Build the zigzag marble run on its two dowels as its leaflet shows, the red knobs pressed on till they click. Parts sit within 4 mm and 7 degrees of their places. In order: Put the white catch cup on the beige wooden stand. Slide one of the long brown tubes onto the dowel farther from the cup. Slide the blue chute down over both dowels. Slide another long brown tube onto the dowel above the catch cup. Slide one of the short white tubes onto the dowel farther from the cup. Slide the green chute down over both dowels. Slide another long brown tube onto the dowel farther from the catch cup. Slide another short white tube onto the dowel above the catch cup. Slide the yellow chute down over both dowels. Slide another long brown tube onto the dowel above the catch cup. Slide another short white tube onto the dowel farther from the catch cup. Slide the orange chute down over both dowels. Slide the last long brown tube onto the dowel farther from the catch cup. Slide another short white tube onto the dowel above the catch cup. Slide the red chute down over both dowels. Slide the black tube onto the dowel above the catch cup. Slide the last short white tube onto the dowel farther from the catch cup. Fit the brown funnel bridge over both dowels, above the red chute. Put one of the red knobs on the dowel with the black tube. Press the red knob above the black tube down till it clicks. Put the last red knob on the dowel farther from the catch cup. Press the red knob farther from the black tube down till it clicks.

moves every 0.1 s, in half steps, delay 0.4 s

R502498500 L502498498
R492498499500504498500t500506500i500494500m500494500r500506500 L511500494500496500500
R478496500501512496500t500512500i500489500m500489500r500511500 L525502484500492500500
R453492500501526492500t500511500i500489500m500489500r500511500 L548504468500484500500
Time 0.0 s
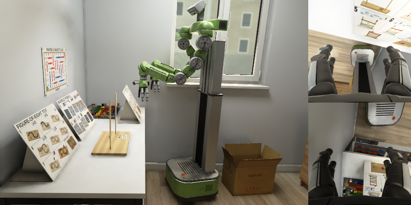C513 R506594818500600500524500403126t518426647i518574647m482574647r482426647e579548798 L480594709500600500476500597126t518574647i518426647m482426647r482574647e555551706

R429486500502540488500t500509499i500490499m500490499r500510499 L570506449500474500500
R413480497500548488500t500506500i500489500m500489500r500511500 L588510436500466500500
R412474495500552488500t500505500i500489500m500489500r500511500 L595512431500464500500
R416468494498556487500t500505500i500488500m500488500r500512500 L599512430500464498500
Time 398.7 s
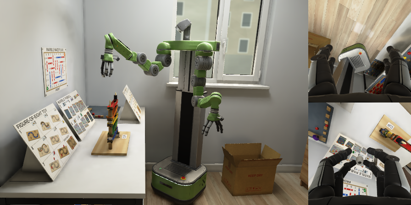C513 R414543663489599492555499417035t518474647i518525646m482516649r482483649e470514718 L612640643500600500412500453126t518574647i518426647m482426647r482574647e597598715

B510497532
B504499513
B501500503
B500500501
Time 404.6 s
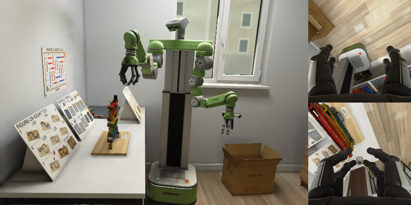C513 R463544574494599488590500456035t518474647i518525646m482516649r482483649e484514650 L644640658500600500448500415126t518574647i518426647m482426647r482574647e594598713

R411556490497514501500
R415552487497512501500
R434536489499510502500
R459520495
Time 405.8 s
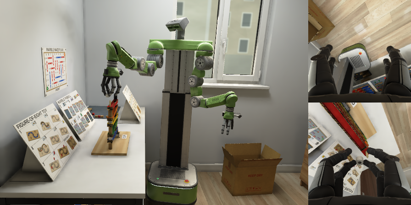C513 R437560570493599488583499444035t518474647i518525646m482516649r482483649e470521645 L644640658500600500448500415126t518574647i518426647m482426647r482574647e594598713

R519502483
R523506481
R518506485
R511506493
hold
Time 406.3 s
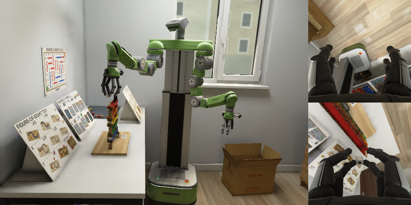C513 R438560569493599488583499444035t518474647i518525646m482516649r482483649e471520644 L644640658500600500448500415126t518574647i518426647m482426647r482574647e594598713

R501500503
hold
hold
hold
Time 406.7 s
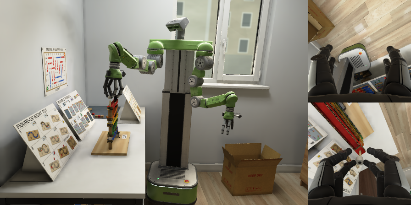C513 R441562565493599489583499444035t518474647i518525646m482516649r482483649e473518642 L644640658500600500448500415126t518574647i518426647m482426647r482574647e594598713

R502502504
R502506504
R502508504
R502508504
R502508504
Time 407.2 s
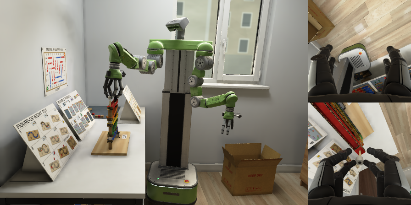C513 R441562565493599488583499444035t518474647i518525646m482516649r482483649e473519642 L644640658500600500448500415126t518574647i518426647m482426647r482574647e594598713

R502510504
R501508503
R500506504
R500502504
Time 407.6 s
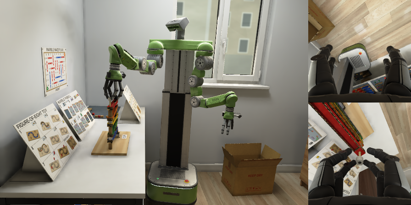C513 R441564565493599488583499444035t518474647i518525646m482516649r482483649e473520642 L644640658500600500448500415126t518574647i518426647m482426647r482574647e594598713

hold
hold
hold
hold
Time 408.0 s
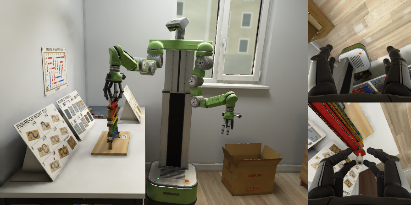C513 R441566565493599488583499444035t518474647i518525646m482516649r482483649e473522643 L644640658500600500448500415126t518574647i518426647m482426647r482574647e594598713

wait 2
R501498505
hold
R502500504
R502498504
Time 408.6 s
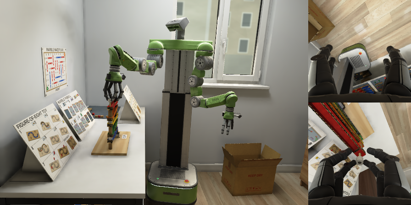C513 R441566565493599488583499444035t518474647i518525646m482516649r482483649e473522643 L644640658500600500448500415126t518574647i518426647m482426647r482574647e594598713

R502502504
R501510503
R501520503
R501524503
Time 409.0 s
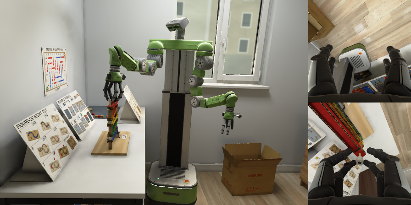C513 R441566565493599488583499444035t518474647i518525646m482516649r482483649e473522643 L644640658500600500448500415126t518574647i518426647m482426647r482574647e594598713

R501522503
R501514503
R502506504
hold
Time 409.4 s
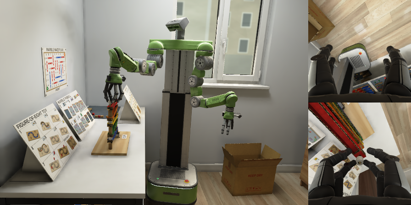C513 R441569565493599488583499444035t518474647i518525646m482516649r482484649e473524643 L644640658500600500448500415126t518574647i518426647m482426647r482574647e594598713

hold
hold
Rt500496500i500504500m500511500r500489500
Rm500510499r500490499
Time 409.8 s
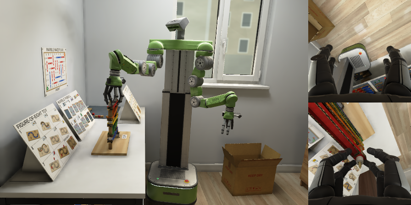C513 R441572565493599488583499444035t518474647i518525646m482516649r482483649e473526643 L644640658500600500448500415126t518574647i518426647m482426647r482574647e594598713

R500498504
Rm500511499r500490499
Rm500506499r500494499
Rm500503499r500497499
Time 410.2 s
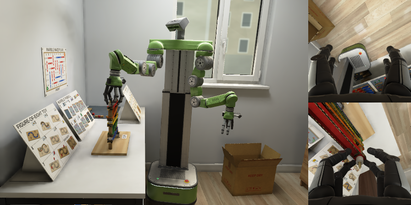C513 R441572565493599488583499444039t518472647i518527646m482519649r482480649e473527643 L644640658500600500448500415126t518574647i518426647m482426647r482574647e594598713

Rr500500499
hold
hold
R502490501t500496500i500505501m500504500r500496500
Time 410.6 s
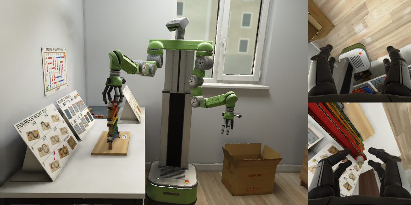C513 R441572565493599488583499444043t518470647i518529646m482530647r482470647e473527643 L644640658500600500448500415126t518574647i518426647m482426647r482574647e594598713

R502478504
R503460511499504502500i500504500r500496500e502490501
R501448522497508501500
R498446543495518501500
R492452565494526503500
R481464579495532504500
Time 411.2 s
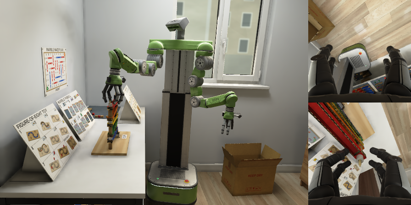C513 R441569565493599488582499443050t518467647i518533647m482532647r482467647e473525643 L644640658500600500448500415126t518574647i518426647m482426647r482574647e594598713

R472474583496536502500
R464488581497538501500
R458498580499540502500
R454506579500540500500
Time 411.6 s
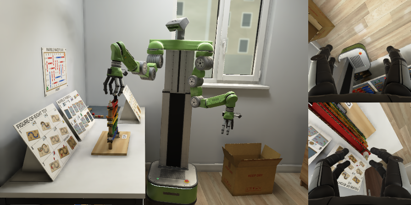C513 R440559575488598485573498432052t518467647i518534647m482533647r482466647e474528648 L644640658500600500448500415126t518574647i518426647m482426647r482574647e594599713

R452510578500538500500
R449514579501538498500
R449518579501540498500
R449520579501540498500
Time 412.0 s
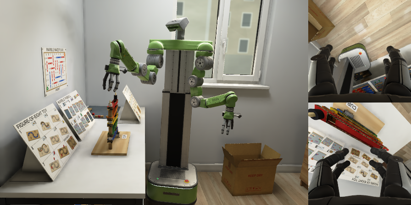C513 R432557591482597486552497415052t518467647i518534647m482533647r482466647e473532660 L644640658500600500448500415126t518574647i518426647m482426647r482574647e594598713

R449520579501538498500
R451520580499538497500
R454522579500538496500
R453522581500538496500
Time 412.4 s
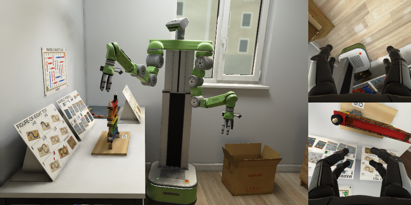C513 R421560608480597490526496404052t518467647i518534647m482533647r482466647e471535670 L644640658500600500448500415126t518574647i518426647m482426647r482574647e594598713

R453522581500538496500
R454522582499538497500e485514533
R457522581499538497500e485514533
R459522582498538496500e485510533
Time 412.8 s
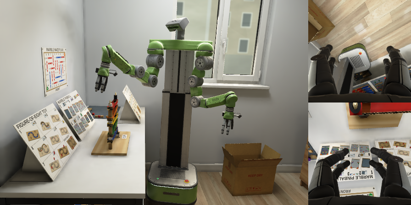C513 R410565624481598495499495400052t518467647i518534647m482533647r482466647e468537679 L644640658500600500448500415126t518574647i518426647m482426647r482574647e594599712

R459520585499538495500e484510535
R460520588499538495500e483512534
R463520587498538496500e484510535
R464520590498538496500e484516535 Le500498500
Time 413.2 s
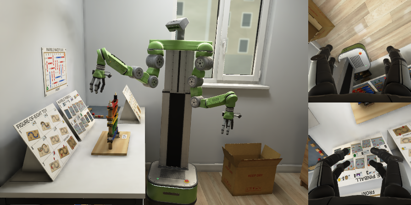C513 R401570641483598499471494405052t518467647i518534647m482533647r482466647e465540686 L644640658500600500448500415126t518574647i518426647m482426647r482574647e594599712

R465518591496536495500e482516536
R465516591495536497500e483512537
R466518594495538497500e485506538
R469516596495538497500e485504538
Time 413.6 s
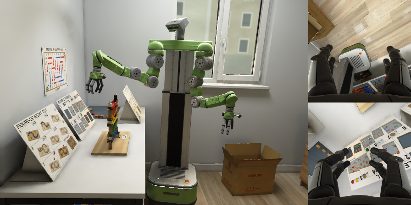C513 R392575660487599501445494416052t518467647i518534647m482533647r482466647e462542694 L644640658500600500448500415126t518574647i518426647m482426647r482574647e594599712

R471514597495538497500e484504539
R472512599495536497500e484502539
R474510600494536499500e483500541
R474508603494538499500e484500544
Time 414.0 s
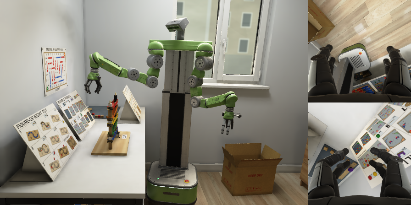C513 R384579679490600501425493435052t518467647i518534647m482533647r482466647e458544702 L644640658500600500448500415126t518574647i518426647m482426647r482574647e594599712

R478508605494538499500e484500544
R479504603493536500500e484498546
R482504598493532500500e486498543
R488500576495526501500e489498535
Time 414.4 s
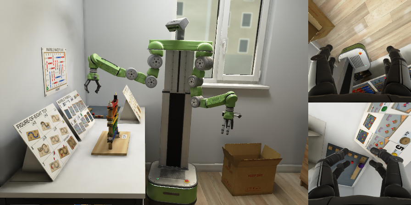C513 R378582700492600498410492458052t518467647i518534647m482533647r482466647e455545711 L644640658500600500448500415126t518574647i518426647m482426647r482574647e594599712

R494500550497516501500e494498522
R499498525500508500500e497500510
hold
hold
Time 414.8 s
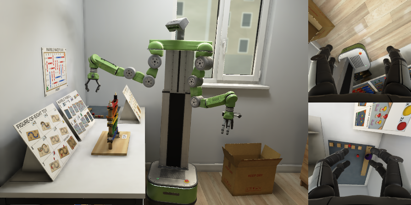C513 R373583721493600494402492482052t518467647i518534647m482533647r482466647e452544720 L644640658500600500448500415126t518574647i518426647m482426647r482574647e594599712

hold
hold
hold
R503498499
